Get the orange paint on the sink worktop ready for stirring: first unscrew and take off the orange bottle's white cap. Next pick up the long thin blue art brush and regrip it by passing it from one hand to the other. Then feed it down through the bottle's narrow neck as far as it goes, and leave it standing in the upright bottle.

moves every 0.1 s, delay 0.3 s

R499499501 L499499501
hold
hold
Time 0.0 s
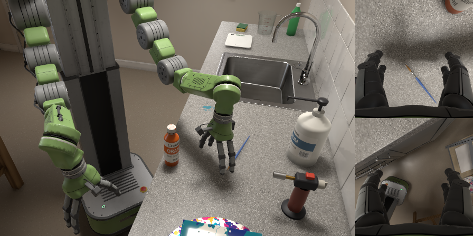C538 R444675367516599496438507422126t518426647i518574647m482574647r482426647e400628438 L536674419495599488460509591126t518574647i518426647m482426647r482574647e496629490

L499499502
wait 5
R500499502 L499498501500501500500t500499500i500501500m500501500r500499500
R501499504500498498500t500506500i500494500m500494500r500506500 L499496501500505499500t500494500i500506500m500506500r500494500
R503499507500495495500t500512500i500489500m500489500r500511500 L498494500499510499500t500488500i500512500m500512500r500488500
R507499513500491490500t500511500i500489500m500489500r500511500 L497490499499520498500t500489500i500512500m500512500r500488500
R511499518500488486500t500509499i500490499m500490499r500510499 L496485499498530497500t500491500i500511500m500511500r500489500
R513500523500485482500t500506500i500489500m500489500r500511500 L494480499498537496500t500494500i500511500m500511500r500489500
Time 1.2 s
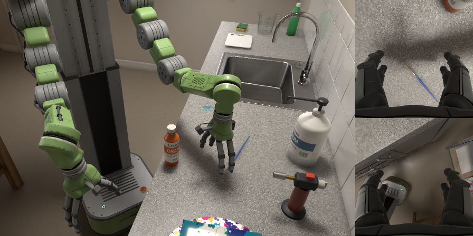C538 R445675367518598496440508420124t518430647i518570647m482570647r482430647e400628438 L536674419495599488465509593124t518570647i518430647m482430647r482570647e496628489

R514499527499483479500t500505500i500489500m500489500r500511500 L493478498497542496500t500495500i500511500m500511500r500489500
R515499529498483478500t500505500i500489500m500489500r500511500 L493478499497544496500t500495500i500511500m500511500r500489500
R515498530498484477500t500507500i500496500m500496500r500504500 L494479500497544495500t500493500i500511497m500511497r500489497
R515497531498484477500t500508500i500496500m500496500r500504500 L494480500496544495500t500492500i500511493m500511493r500489493
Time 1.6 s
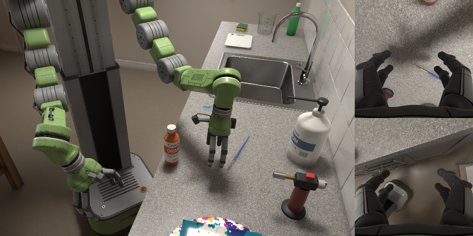C538 R450674376540592502460519410098t518442647i518556647m482556647r482444647e396634443 L534667418494599488513513598096t518558647i518445647m482445647r482555647e496626488

R515497532497485476500t500503500i500499500m500499500r500501500 L493481501496544495500t500491500i500512487m500512487r500488487
R515496533497486476500t500502500i500488499m500488499r500512499 L492481502497544495500t500491497i500511487m500511487r500489487
R515496533497486475500t500499500i500498500m500498500r500502500 L492481503497545495500t500491493i500504493m500504493r500496493
R515495534497487475500t500501500i500499500m500499500r500501500 L492482504496544495500t500492490i500503496m500503496r500497496
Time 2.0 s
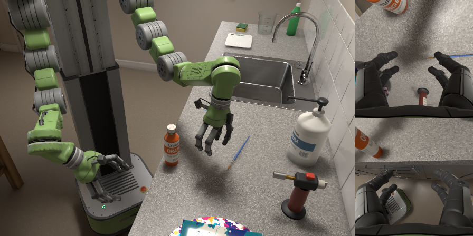C538 R458673389567573512491524403082t518450647i518548647m482548647r482452647e390643451 L531658417493599487572514568073t518549647i518460642m482460642r482540642e496623487

R515496535497489474500t500504500i500504500m500504500r500496500 L491483504496544494500t500490487
R515495535496490474500t500504500 L490484505496544494500t500491495i500503498m500503498r500497498
R514495534496491475500 L489486506496544494500t500493502i500511496m500511496r500489496
R511496529497493479500 L488487507497544494500t500503503i500500499m500500499r500500499
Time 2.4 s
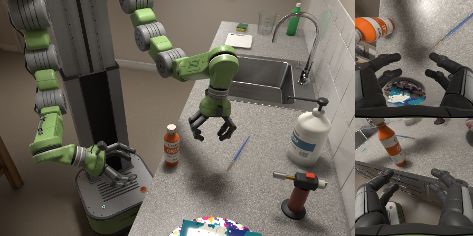C538 R465670404586546524518517403078t518451647i518544647m482544647r482456647e385650460 L528650418492599486599509508053t518537638i518468632m482468632r482532632e495620486

R509497523498495483500e500504504 L486488508497545494500t500501495i500497501m500497501r500503501e488472511
R505497515499497489500e501505503 L485489508497545494500t500501495
R502498508500498494500 L484489508497544494500t500499496
R501500504500499498500 L483491508498543494500t500499498i500499500m500499500r500501500
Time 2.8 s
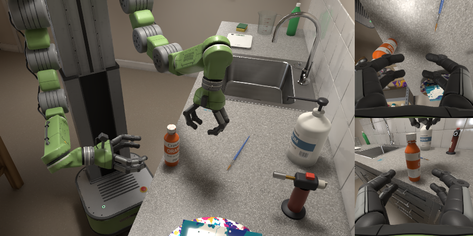C538 R471668418593516533533503406076t518454647i518546646m482546646r482454646e383654468 L523645420492599486583499444043t518532637i518473629m482473629r482527629e492616488

R500499501 L482492509498544494500
L480495510499544494500
L479496510500544494500
L477497511500544494500
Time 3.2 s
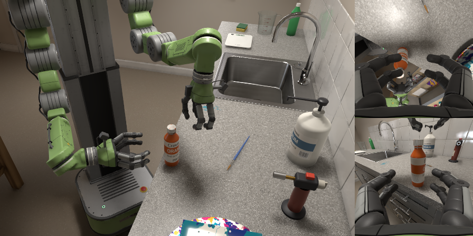C538 R472667421593509535536500407076t518454647i518546646m482546646r482454646e384656470 L516641423493599488529490405046t518531631i518469631m482469631r482531631e487607494

L476499511501544495500
L475501512502544495500e486497507
L475502512502543495500e486503506
R500499501 L476503511503539496500e487504505
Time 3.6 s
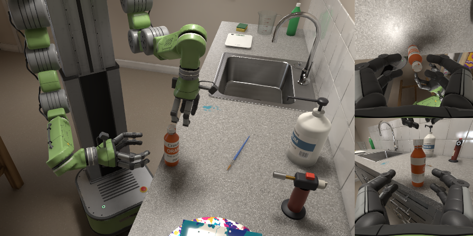C538 R472667421593509535536500407076t518454647i518546646m482546646r482454646e384656470 L507640427495600492462490408046t518531630i518469631m482469631r482531631e480603498

L479503509503533497500e489501503
L485502507503523498500e493500501
L491501505502513499500e496499500
L496500503501506500500
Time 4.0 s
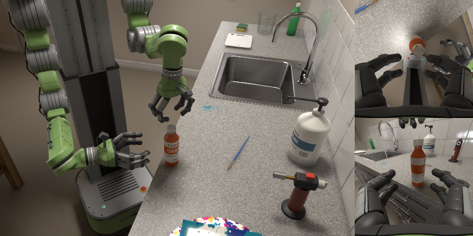C538 R472667421593509535536500407076t518454647i518546646m482546646r482454646e384656469 L496641432499600497415497447046t518531630i518469631m482469631r482531631e473604502

hold
hold
hold
hold
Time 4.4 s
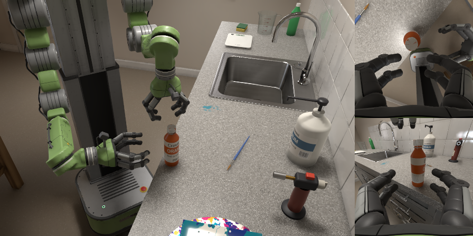C538 R472667421593509535536500407076t518454647i518546646m482546646r482454646e384656469 L493641433500600500407500463046t518531630i518469631m482469631r482531631e471603503

hold
R499499502 L499499502
R499498502
hold
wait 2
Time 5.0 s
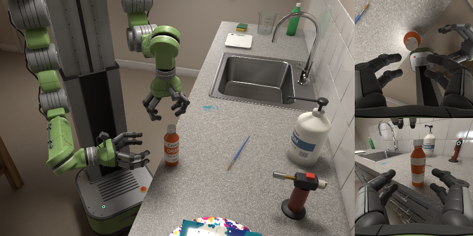C538 R472667421593509535536500407076t518454647i518546646m482546646r482454646e383656470 L493641433500600500407500463046t518531630i518469631m482469631r482531631e471603504

R505501502 L501501500500502500500
R511502502 L503504499500504500500
R519503502 L506509497500507500500
R527504503 L507513496499508500500
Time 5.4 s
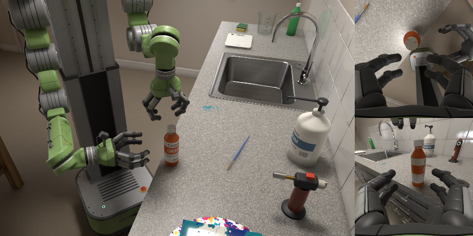C538 R472667421593509535535500407076t518454647i518546646m482546646r482454646e383656470 L493641433500600500407500463046t518531630i518469631m482469631r482531631e471603504

R533504506 L506515496499507500500
R535504508 L504515497500506499500t500496500i500503500m500503500r500497500
R530503509 L502512499t500494500i500505500m500505500r500495500
R523502509t500502500i500497500m500497500r500503500 L500509501499501500500t500494500i500505500m500505500r500495500
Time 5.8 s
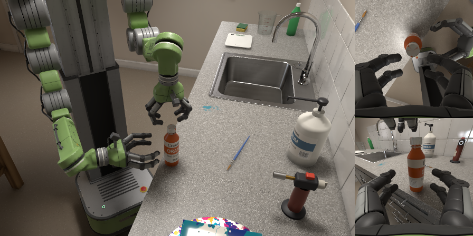C538 R482669422593509536536500407076t518454647i518546646m482546646r482454646e387655468 L495646431500600500404500473046t518531630i518469631m482469631r482531631e472605502

R514500507t500505500i500495500m500495500r500505500 L499506502i500505500m500505500r500495500
R507500505i500495500m500495500r500505500 L499502501t500498500i500505500m500505500r500495500
R503499502t500505500i500495500m500495500r500505500 Li500505500m500505500r500495500
Rt500505500i500495500m500495500r500505500 Lt500498500i500505500m500505500r500495500
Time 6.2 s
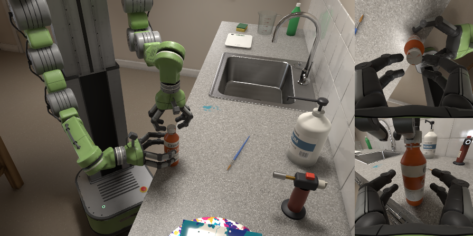C538 R495670425593509536536500407074t518455647i518545646m482545646r482455646e392653466 L496651431500600500403500477035t518525630i518473631m482473631r482527631e472609502

Rt500505500i500495500m500495500r500505500 Lt500498500i500505500m500505500r500495500
Rt500505500i500495500m500495500r500505500 Lt500497500i500505500m500505500r500495500
Rt500505500i500495500m500495500r500505500 Lt500501500i500500499m500505500r500495500
Rt500505500i500495500m500495500r500505500 Li500499500m500505500r500495500
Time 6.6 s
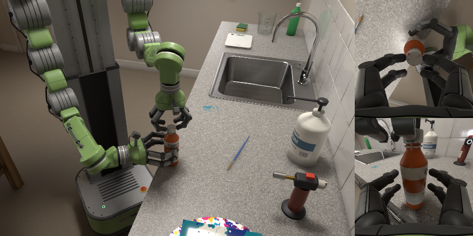C538 R496670426593509535536500407061t518462647i518539646m482539646r482461646e393653466 L496652431500600499403500477028t518523631i518479631m482479631r482521631e472610502

Rt500505500i500495500m500495500r500505500 Lm500505500r500495500
Rt500505500i500495500m500495500r500505500 Lm500505500r500495500
Rt500501500i500500501m500501500r500505500 Lm500505500r500495500
Rt500506499i500493499m500493499r500507499 Lm500505500r500495500
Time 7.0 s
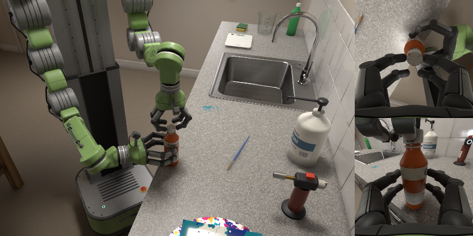C538 R496670426593509535536500407050t518468647i518533646m482533646r482467646e393653466 L496652431500600499403500477028t518524631i518479631m482485631r482515631e472610502

Rt500515495i500479494m500479494r500520494 L499500501500499500500m500505500r500495500
Rt500524492i500466488m500466488r500531489 L499500501500497500500m500505500r500495500
Rt500525491i500465486m500464486r500534487 L498499501500492500500t500494499i500504498m500503498r500497498
Rm500466488 L497499501500487500500t500488496i500513494m500510493r500490493
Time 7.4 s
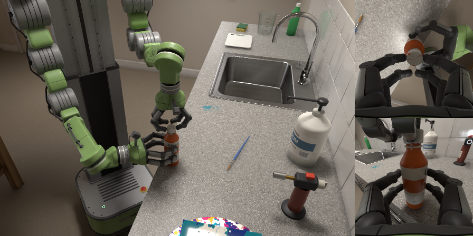C538 R496670426593509535536500407047t518469647i518532647m482533647r482470647e393653466 L496652431500600499403500477029t518524631i518479631m482491631r482509631e472610502

L497499500500484500500t500483493i500520489m500517487r500483487
Ri500467488 L497499500500482500500t500484491i500522487m500518486r500482486
L498499500500481500500t500484492i500523487m500519487r500481487
L498499500500480500500
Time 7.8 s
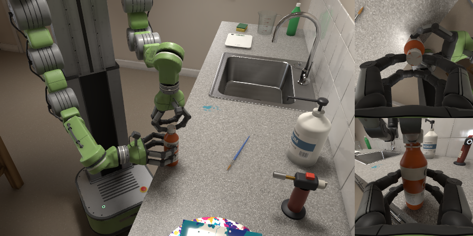C538 R496670426593509535536500407043t518471646i518530646m482530646r482471646e393653466 L495652430500600500407500463024t518520630i518480630m482494629r482506629e472610502

Re500501499 L497499499500475500500e500499497
L496499498500468500500e499497496
Ri500466487m500466487r500532488 L496499496500458500500e500498494
L497499494500448500500e500499493
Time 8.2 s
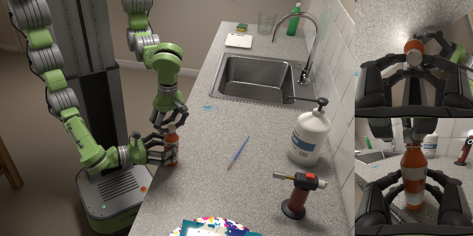C538 R496670426593509536536500407043t518471646i518530646m482531646r482472646e393653466 L494652430500600500422500437023t518519631i518481630m482494630r482506630e472612501

L498499493500445500500e501498492
L499499493500445500500e501498493
Re500499499 L500499494500445500500e502502491
L502499494500445500500e503502491
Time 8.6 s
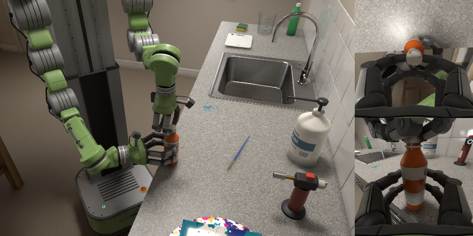C538 R496670426593509536536500407043t518471646i518530646m482530646r482471646e393653466 L493652427500600500478500402023t518519631i518481630m482494630r482506630e472611499

L504499494500446500500e504500492
Re501500499 L506499496500446500500e504501492
L507499497500446500500e504500494
R499500501 L507499498499446500500e504500496
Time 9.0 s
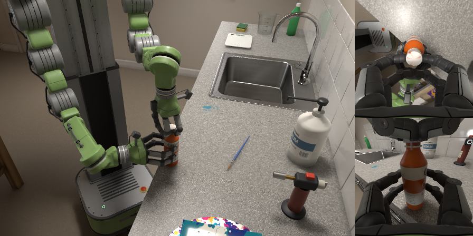C538 R496670426593509535536499407043t518471646i518530646m482530646r482471646e393653466 L494652424500600500557500418023t518519631i518481630m482494630r482506630e472611495

L508499500499446500500e504500497
L508499502500446500500e505500498
L508499504500446500500e504500499
L508499505500446500500e504501501
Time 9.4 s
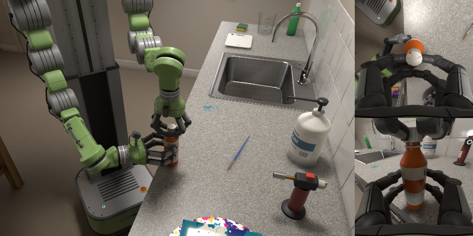C538 R496670426593509535536499407043t518471646i518530646m482530646r482471646e393654466 L496652422500600499599500485023t518519631i518480630m482494630r482506630e474610493

R499500501501500500500 L507499506500446500500e503501502
L505499508500446500500e503500503
L504499509500446500500e502500504
L503499509500446500500e501501505
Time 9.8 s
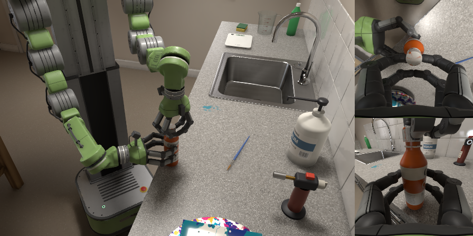C538 R496670426593509535536499407043t518471646i518530646m482530646r482471646e393654466 L500651423500600500578500562023t518519631i518480631m482494630r482506630e476610493

L501499510500446500500e500501504
L499498510500446500500e499500505
Re501499498 L497498509500446500500e498498506
L496498508500448500500e498500505
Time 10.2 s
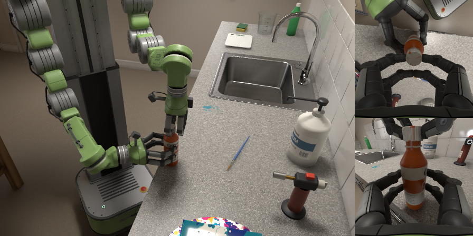C538 R496670426593509536536500407043t518471646i518530646m482530646r482471646e393653466 L502651426500600500508500600023t518519631i518480631m482494630r482506630e476611495

L496496507500455500500e499501502
L496494505500465501500
L497489503500480500500
L499486502t500484490i500523487
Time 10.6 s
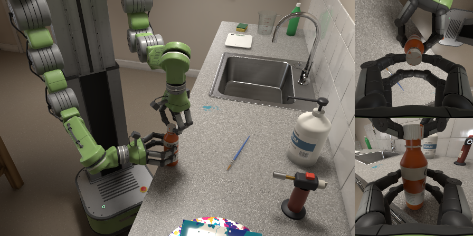C538 R496670426593509536536500407043t518471646i518530646m482530646r482471646e393653466 L501651429500600500434501575023t518519631i518480631m482494630r482506630e475611499

L500488501
L500492501
L499496501
hold
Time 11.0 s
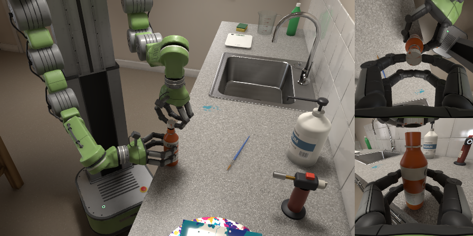C538 R496670426593509536536500407043t518471646i518530646m482530646r482471646e393653466 L500646430501600500417501556023t518519631i518480631m482494630r482506630e474610499

hold
hold
Rt500512497i500482495m500482496r500517496 L503500501500504500500
Rt500501500i500499500m500499500r500501500 L508500500500510500500
Rt500499500i500501500m500501500r500499500 L514501500500519500500
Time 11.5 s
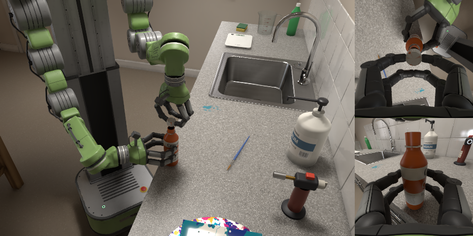C538 R496670426593509536536500407043t518471646i518530646m482530646r482471646e393653466 L500645430501600500418500557023t518519631i518480631m482494630r482506630e475608499

Rt500499500i500501500m500501500r500499500e501500499 L520502500500528500500e510491497
Rt500499500i500501500m500501500r500499500 L526503499500535500500e513490495
R498499500t500499500i500502500m500502500r500499500e501499498 L528503498499540500500e514489494
R493497498t500492500i500508500m500508500r500491500e498500499 L528503498499542500500e515492493
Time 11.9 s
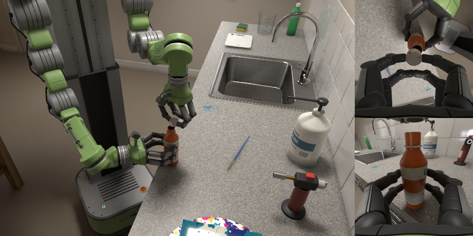C538 R496670426593509536536500407047t518469647i518532647m482532646r482469646e393653466 L503645430500600500428500569023t518519631i518480631m482494630r482506630e476607498

R487496496t500485500i500513500m500514500r500485500e496501499 L527503498500542500500e516497491
R478494493t500488500m500511500r500488500e492501499 L525503498500541500500e515500490
R470493490e490501499 L523506497499540499500e514501492
R467492489e489501498 L520515498499536499500e512504494
